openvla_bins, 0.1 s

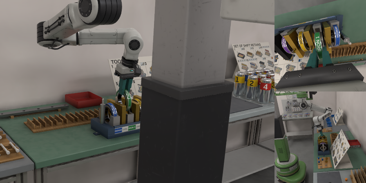R -56 -3 1590, -18 88 44, -81 12 -57, 18. Base. Camera 584, 5 -97 -26

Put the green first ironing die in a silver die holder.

127 133 129 128 128 128 0 128 128 128
